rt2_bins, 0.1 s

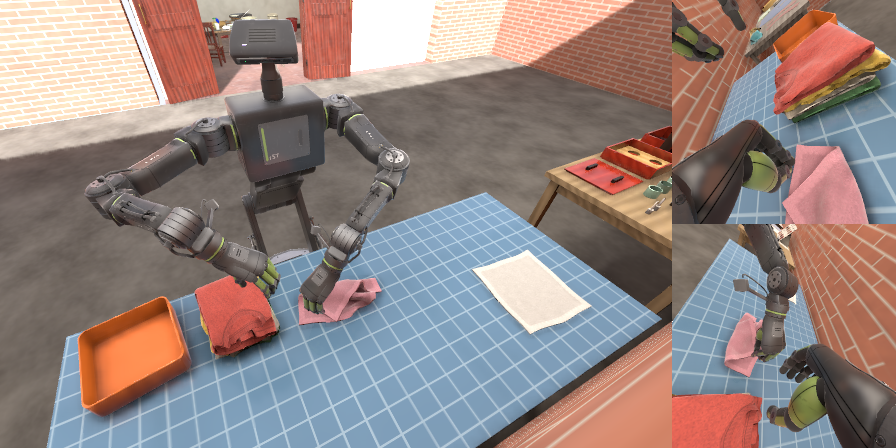R 511 -234 1009, 0 1 -100, 45 89 1, 50, tips 15 14 124, 21 79 126, 4 79 125, -12 80 121, -28 82 110. L 525 -97 852, 0 1 -100, -28 96 1, 0, tips 13 -42 122, 22 -49 125, 3 -50 125, -13 -51 122, -27 -53 109. Base. Camera 990 -262 1607, -66 33 -68, 44 90 0

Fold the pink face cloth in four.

0 128 128 128 128 128 128 122 128 128 128 128 128 128 128 128 128 128 128 128 128 128 128 128 127 126 128 128 128 255 127 134 129 129 123 130 128 123 129 128 123 129 127 123 129 128 128 128
